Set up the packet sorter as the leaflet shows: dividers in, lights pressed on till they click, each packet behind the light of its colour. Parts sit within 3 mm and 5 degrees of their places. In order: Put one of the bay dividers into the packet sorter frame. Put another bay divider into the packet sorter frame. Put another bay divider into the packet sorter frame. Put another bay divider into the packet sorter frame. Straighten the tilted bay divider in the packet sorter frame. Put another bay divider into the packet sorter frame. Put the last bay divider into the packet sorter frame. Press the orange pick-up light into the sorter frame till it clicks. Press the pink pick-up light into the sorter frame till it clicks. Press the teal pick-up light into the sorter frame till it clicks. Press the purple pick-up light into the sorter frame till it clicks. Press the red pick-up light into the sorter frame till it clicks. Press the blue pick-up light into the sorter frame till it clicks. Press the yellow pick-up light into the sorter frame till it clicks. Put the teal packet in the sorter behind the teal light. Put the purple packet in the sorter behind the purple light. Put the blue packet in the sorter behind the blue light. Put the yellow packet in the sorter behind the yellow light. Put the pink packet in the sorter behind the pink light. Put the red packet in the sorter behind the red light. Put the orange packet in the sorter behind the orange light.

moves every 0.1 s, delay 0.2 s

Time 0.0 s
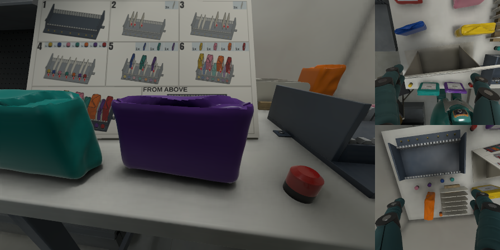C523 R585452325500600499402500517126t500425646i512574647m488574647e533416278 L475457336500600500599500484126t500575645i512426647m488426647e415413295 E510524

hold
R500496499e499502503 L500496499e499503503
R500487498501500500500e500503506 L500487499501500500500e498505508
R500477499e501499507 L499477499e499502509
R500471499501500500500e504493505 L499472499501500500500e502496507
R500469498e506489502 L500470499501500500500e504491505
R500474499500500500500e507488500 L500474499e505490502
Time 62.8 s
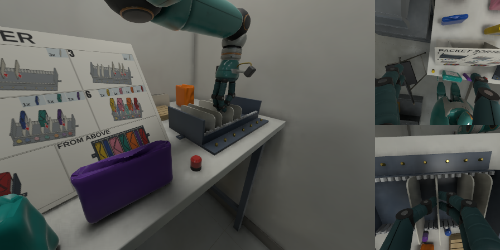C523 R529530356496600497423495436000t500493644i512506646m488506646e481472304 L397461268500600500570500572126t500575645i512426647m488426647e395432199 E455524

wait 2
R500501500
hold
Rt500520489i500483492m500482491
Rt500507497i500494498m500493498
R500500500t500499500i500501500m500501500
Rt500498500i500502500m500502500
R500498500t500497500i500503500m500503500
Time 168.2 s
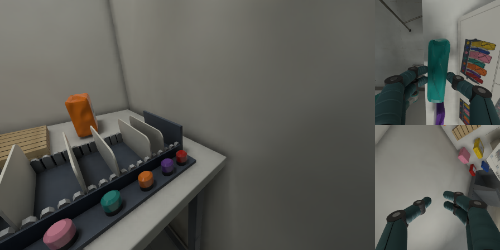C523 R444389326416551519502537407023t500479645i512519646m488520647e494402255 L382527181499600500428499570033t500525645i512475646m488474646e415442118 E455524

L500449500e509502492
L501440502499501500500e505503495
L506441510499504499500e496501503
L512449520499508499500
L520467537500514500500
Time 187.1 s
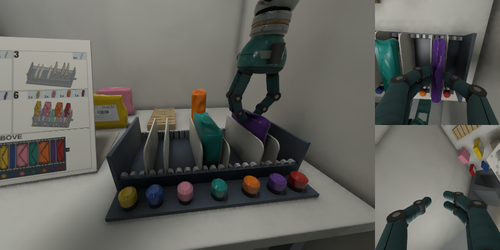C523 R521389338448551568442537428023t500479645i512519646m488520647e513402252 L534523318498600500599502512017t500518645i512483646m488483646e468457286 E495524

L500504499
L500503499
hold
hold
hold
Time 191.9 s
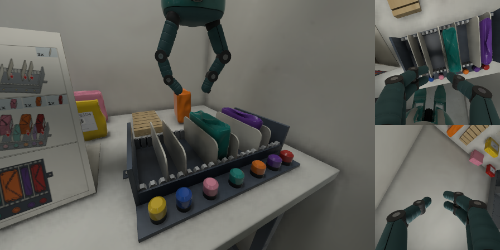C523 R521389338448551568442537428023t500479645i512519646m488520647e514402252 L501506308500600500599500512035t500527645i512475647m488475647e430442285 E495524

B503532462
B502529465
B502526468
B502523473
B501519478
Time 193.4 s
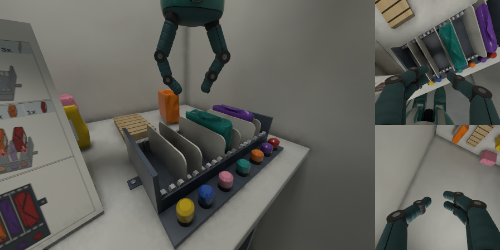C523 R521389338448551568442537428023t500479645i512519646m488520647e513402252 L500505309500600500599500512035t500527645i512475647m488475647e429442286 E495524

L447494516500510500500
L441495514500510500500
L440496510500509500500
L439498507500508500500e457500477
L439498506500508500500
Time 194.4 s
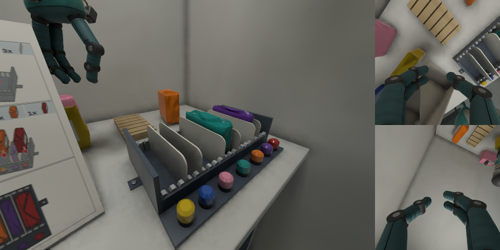C523 R521390338448551568442537427023t500479645i512519646m488520647e513403252 L441502318501600500598499482035t500527645i512475647m488475647e389444267 E495524

L441502489500509500500
L444505480500509500500
L446507473500509500500
L449509468500509500500
L451510466500509500500
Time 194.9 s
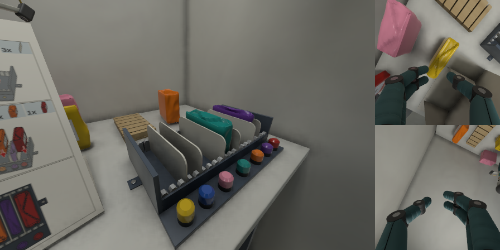C523 R521389338448551568442537428023t500479645i512519646m488520647e513402252 L409503312500600501594500467035t500527645i512475647m488475647e374445249 E495524

L452510465500510501500
L452510464500510501500
L452510464500509500500
L452510464500509500500
L452510464500509500500
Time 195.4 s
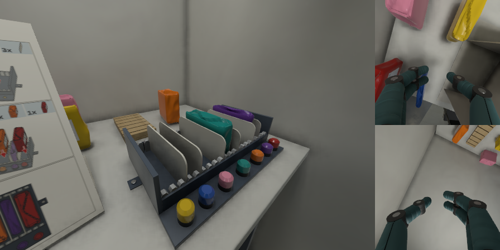C523 R521389338448551568442537427023t500479645i512519646m488520647e513402252 L382508293500600501587501450035t500527645i512475647m488475647e365444222 E495524

L454510466500509500500
L464510474500507500500
L476510483500505500500
L488508491
L496504497
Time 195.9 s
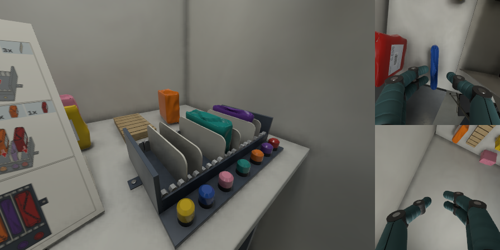C523 R521389338448551568442537428023t500479645i512519646m488520647e513402252 L360514276501600501579500438035t500527645i512475647m488475647e365440203 E495524

hold
hold
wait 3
L499508501
L498517502499498501500
L497523502
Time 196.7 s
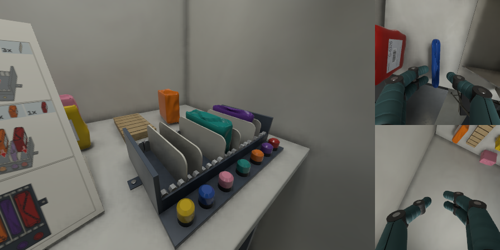C523 R521389338448551568442537428023t500479645i512519646m488520647e513402252 L358515274500600501578500437035t500527645i512475647m488475647e365440201 E495524

L498523502500499501500
L499519501
L500513500500499500500
L500506500
L500502500
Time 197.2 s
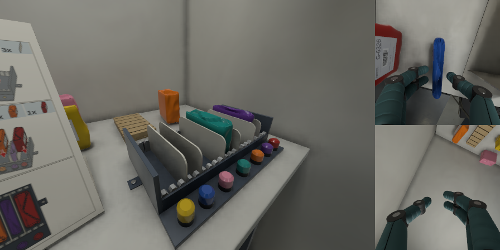C523 R521389338448551568442537428023t500479645i512519646m488520647e513402252 L357526275499600500579500439035t500527645i512475647m488475647e364441205 E495524

hold
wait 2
L500500500t500492500i500509500m500509500
L500501500t500488500i500512500m500512500
Lt500498499i500502499m500502499
Lt500493498i500506498m500506498
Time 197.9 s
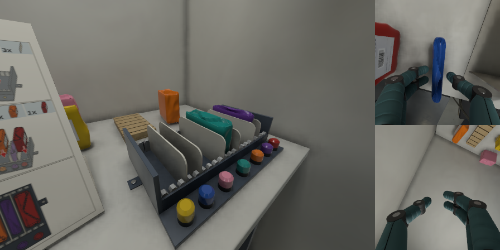C523 R521389338448551568442537428023t500479645i512519646m488520647e513402252 L357528275499600500580500439031t500525645i512476647m488476647e364442206 E495524

Lt500486495i500510496m500510496
Lt500482493i500514495m500514495
hold
Li500514495m500514495
hold
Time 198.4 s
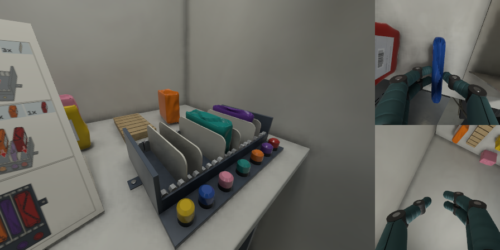C523 R521389338448551568442537428023t500479645i512519646m488520647e513402252 L357528275499600500580500439018t500517645i512483646m488483646e364442206 E495524

L501497501
L503484503
L507470507
L516461516500501500500
L526458526500502500500
L532459534
L534462536500501500500
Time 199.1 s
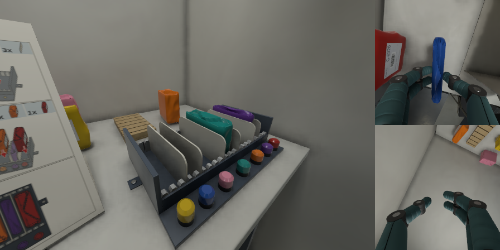C523 R521389338448551568442537428023t500479645i512519646m488520647e513402252 L360517279499600500579501439017t500518645i512483646m488483646e364441206 E495524

L535464536500502500500e503503539
L535464536500503500500e507498542
L538464535500505500500
L541468533500508500500
L546473529500514500500
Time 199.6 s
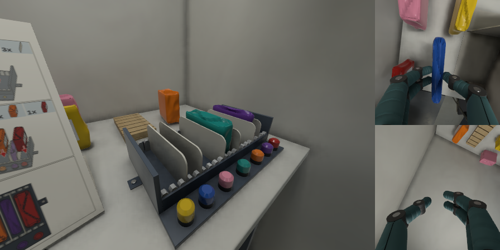C523 R521389338448551568442537428023t500479645i512519646m488520647e513402252 L379496298499600500577501436017t500518645i512483646m488483646e365442224 E495524

L550477525500519500500
L555481521500525500500
L557486518500529500500
L559491514501533500500e524494534
L560494511501536500500e525496532
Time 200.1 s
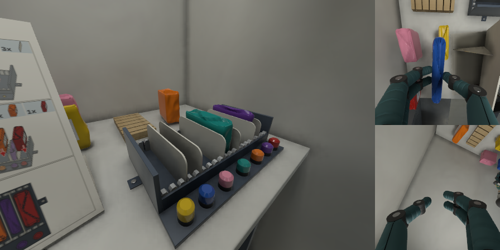C523 R521389338448551568442537428023t500479645i512519646m488520647e513402252 L404482313499600500555500416017t500518645i512483646m488483646e374440247 E495524

L561497508500538500500e528497532
L561501506500539500500e530500532
L562500505501539500500e531500529
L561505502500538500500e533501528
L561508499500536500500
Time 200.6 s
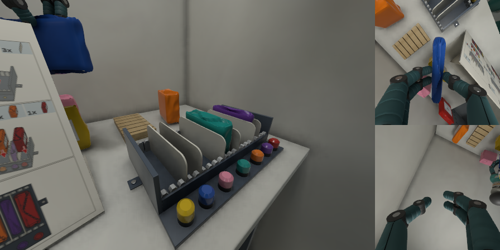C523 R521389338448551568442537428023t500479645i512519646m488520647e513402251 L437479319499600501490501400017t500518645i512483646m488483646e388439264 E495524

L559511495501532499500
L556519488500526499500
L551526482500521500500
L546532477501515500500
L540535475500510500500
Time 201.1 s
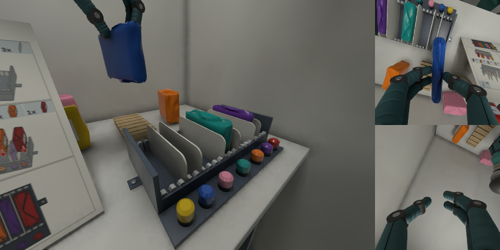C523 R521389338448551568442537428023t500479645i512519646m488520647e513402252 L469485317500600501434501425017t500518645i512483646m488483646e406441278 E495524

L529532480500505500500
L519525487500503499500e511510506
L509515493e504504502
L502506497
L500501500
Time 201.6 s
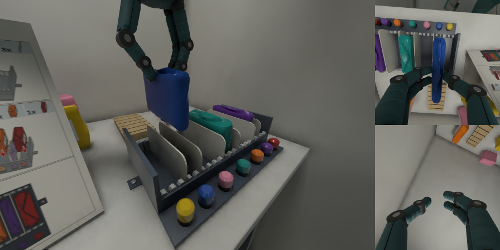C523 R521389338448551568442537428023t500479645i512519646m488520647e513402252 L488502307500600502421501438017t500518645i512483646m488483646e417448285 E495524

hold
hold
hold
hold
L499504503
L498509505500501500500
